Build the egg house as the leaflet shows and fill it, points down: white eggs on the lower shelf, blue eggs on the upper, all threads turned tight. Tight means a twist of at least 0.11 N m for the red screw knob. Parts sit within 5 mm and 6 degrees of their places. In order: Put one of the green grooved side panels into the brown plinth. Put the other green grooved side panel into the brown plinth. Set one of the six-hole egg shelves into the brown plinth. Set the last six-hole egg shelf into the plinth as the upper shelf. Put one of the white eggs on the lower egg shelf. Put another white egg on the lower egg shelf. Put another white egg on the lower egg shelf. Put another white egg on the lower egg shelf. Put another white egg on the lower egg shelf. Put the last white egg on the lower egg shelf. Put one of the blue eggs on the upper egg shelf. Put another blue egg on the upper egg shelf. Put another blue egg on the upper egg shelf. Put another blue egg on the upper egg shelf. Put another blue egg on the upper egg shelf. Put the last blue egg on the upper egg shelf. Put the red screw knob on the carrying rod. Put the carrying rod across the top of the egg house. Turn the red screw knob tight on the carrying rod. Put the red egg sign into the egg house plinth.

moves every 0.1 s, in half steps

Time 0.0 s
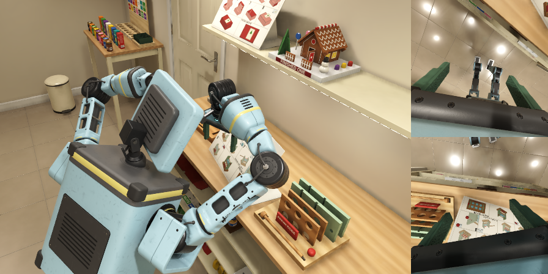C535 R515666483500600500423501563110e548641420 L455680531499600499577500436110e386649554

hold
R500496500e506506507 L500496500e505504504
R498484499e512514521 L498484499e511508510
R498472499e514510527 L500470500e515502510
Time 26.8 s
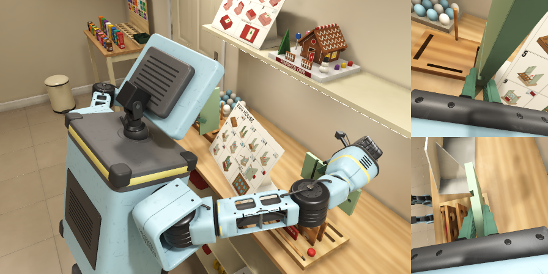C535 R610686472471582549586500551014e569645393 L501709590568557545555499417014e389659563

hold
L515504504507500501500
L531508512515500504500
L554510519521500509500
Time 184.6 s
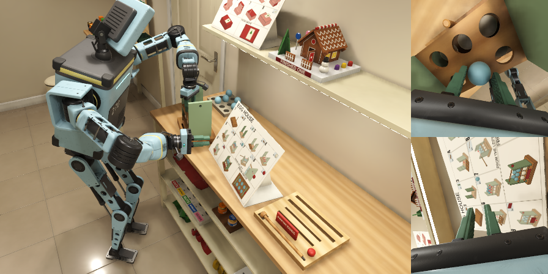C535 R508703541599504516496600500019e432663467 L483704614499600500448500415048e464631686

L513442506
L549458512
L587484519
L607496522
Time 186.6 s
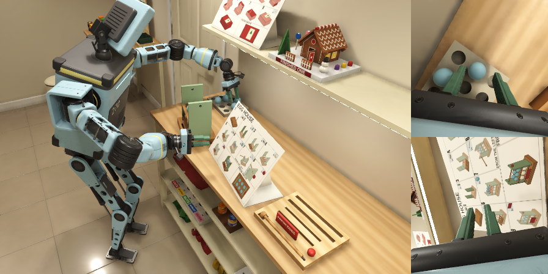C535 R508703541599504516496600500019e432663467 L548724672525594477433500426053e461656698

hold
hold
hold
hold
hold
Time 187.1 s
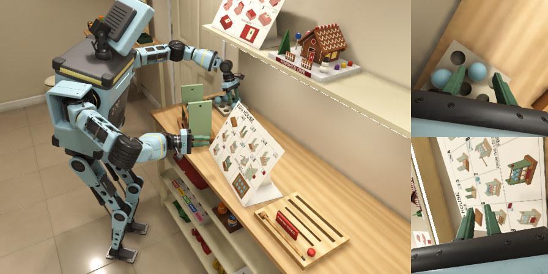C535 R508703541599504516496600500019e432663467 L548726672526594476433500426053e461656698

hold
L499500497
hold
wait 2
L502510501
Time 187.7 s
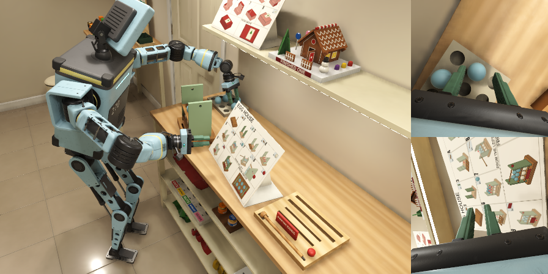C535 R508703541599504516496600500019e432663467 L548726672526594476433500426053e461656698

L502522501
L501536503502498501500
L501544503
L503538502
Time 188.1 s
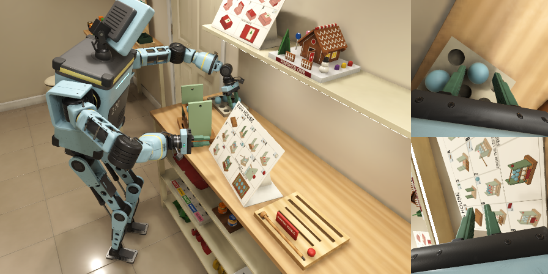C535 R508703541599504516496600500019e432663467 L548733673525594477433500426053e462660696

L502526501500500500486
L500512500
hold
hold
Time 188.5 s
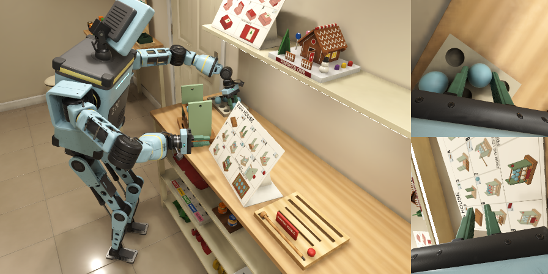C535 R508703541599504516496600500019e432663467 L549737673525594477433500426042e462662695

L500496500
L500484500
L500466500
L500440500e495464511
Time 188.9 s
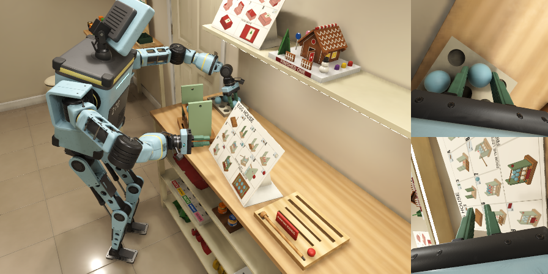C535 R508703541599504516496600500019e432663467 L549733673525594477433500426042e462660696

L499422494
L488428466500504500500
L475446435503508499500
L469460410506510499500
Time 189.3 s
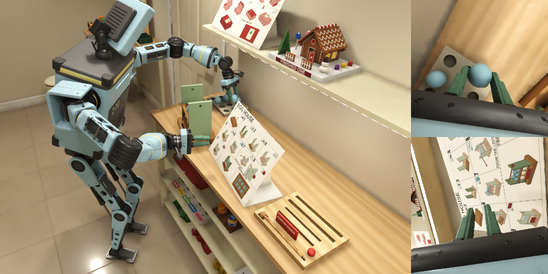C535 R508703541599504516496600500019e432663467 L545717663525594478430502428042e460652699

L467464399504510500500e507466485
L467466394504508500500e514464474
L469464395505502503500e518468464
L468466397506496506500e520468456
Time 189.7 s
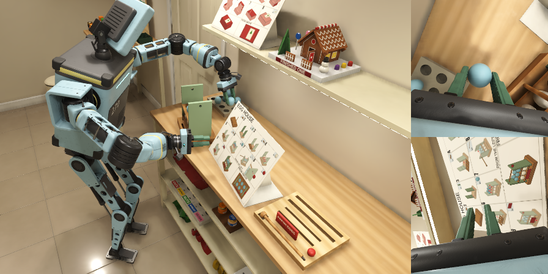C535 R508703541599504516496600500019e432663467 L539710640523595481428504431042e463645694

L467462399506494506500
L459458403502496504500
L450456410496498502500
L443458422491502499500e499474490
